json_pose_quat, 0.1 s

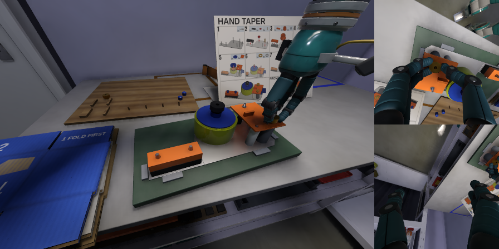R 344 -250 275, 32 -12 -94, 35 94 0, 126, tips 0 -75 146, 12 74 147, -12 74 147. L 464 -22 97, -5 2 -100, -87 49 5, 14, tips 0 15 145, 12 -15 146, -12 -16 146. Base. Head 28 40. Camera 183 40 254, 68 36 -64, 47 -88 0
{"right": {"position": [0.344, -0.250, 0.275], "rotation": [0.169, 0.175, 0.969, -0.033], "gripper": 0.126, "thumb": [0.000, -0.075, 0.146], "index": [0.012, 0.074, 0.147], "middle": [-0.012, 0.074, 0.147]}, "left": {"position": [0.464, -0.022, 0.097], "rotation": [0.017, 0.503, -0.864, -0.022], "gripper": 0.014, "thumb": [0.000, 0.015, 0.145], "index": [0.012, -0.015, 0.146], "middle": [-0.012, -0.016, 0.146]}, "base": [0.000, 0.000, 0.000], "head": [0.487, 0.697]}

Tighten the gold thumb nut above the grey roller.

{"left": {"position": [0.464, -0.022, 0.098], "rotation": [0.016, 0.457, -0.889, -0.027], "gripper": 0.000, "thumb": [0.000, -0.016, 0.126], "index": [0.012, 0.011, 0.133], "middle": [-0.012, 0.008, 0.135]}, "head": [0.487, 0.696]}
